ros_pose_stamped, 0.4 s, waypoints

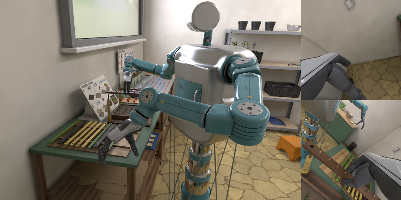R 242 -532 1047, 0 0 -100, 53 85 0, 19, tips 13 30 126, 23 64 127, 3 64 127. L 515 211 1052, 0 0 -100, -100 0 0, 96, tips 15 12 123, 21 -106 124, 4 -106 125. Base. Camera 677 797 1456, -39 -86 -32, -91 41 3
right_pose: {position: {x: 0.2419, y: -0.5317, z: 1.0469}, orientation: {x: -0.276, y: -0.961, z: 0.000, w: 0.000}}
right_gripper: {position: 0.0190}
right_thumb: {thumb_x: 0.0132, thumb_y: 0.0301, thumb_z: 0.1261}
right_index: {index_x: 0.0232, index_y: 0.0637, index_z: 0.1270}
right_middle: {middle_x: 0.0031, middle_y: 0.0645, middle_z: 0.1270}
left_pose: {position: {x: 0.5147, y: 0.2110, z: 1.0520}, orientation: {x: 0.707, y: -0.707, z: 0.000, w: 0.000}}
left_gripper: {position: 0.0960}
left_thumb: {thumb_x: 0.0152, thumb_y: 0.0120, thumb_z: 0.1231}
left_index: {index_x: 0.0212, index_y: -0.1057, index_z: 0.1242}
left_middle: {middle_x: 0.0041, middle_y: -0.1062, middle_z: 0.1253}
base: {forward: 0.0000, left: 0.0000, turn_left: 0.000}

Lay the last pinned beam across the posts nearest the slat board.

right_pose: {position: {x: 0.2421, y: -0.5313, z: 1.0320}, orientation: {x: -0.296, y: -0.955, z: 0.015, w: 0.001}}
right_gripper: {position: 0.0041}
right_thumb: {thumb_x: 0.0132, thumb_y: 0.0466, thumb_z: 0.1219}
right_index: {index_x: 0.0228, index_y: 0.0571, index_z: 0.1253}
right_middle: {middle_x: 0.0037, middle_y: 0.0562, middle_z: 0.1240}
left_pose: {position: {x: 0.5148, y: 0.2113, z: 1.0519}, orientation: {x: 0.707, y: -0.707, z: 0.000, w: 0.000}}
base: {forward: 0.0000, left: -0.0001, turn_left: 0.000}
